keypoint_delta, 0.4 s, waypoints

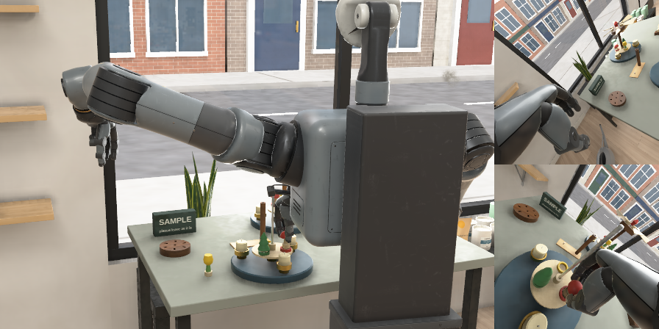R 104 573 1559, 1 100 0, -25 0 97, 24, tips 17 25 123, 25 65 124, 6 65 125, -14 43 56. L -349 358 1518, 0 100 1, -10 1 -100, 48, tips 17 -15 124, 26 -79 125, 6 -79 125, -13 -40 67. Base. Camera 670, 0 24 97, 100 -1 0

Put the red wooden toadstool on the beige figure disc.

R500509500496500513504500485t501509498i500495499m500495498r500500500 L500500500499500495500500504t500500500i500500500m500500500r500500500 B500500500
